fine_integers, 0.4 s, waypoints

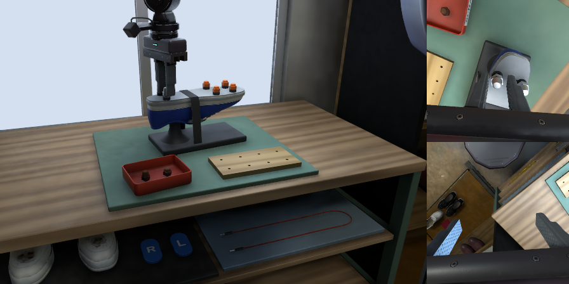R 307 5 380, 0 0 -100, 0 100 0, 110. L 317 585 168, 0 0 -100, 54 84 0, 26. Base. Camera -504 235 406, 89 25 -39, 28 -96 1
30749,488,37968,9,-31401,36,11000,31715,58475,16774,-8770,-30156,40,2604,0,0,0

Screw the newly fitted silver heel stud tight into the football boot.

30723,486,37972,9,-31413,23,11000,31630,58404,16775,5645,-30883,42,2604,-9,1,4
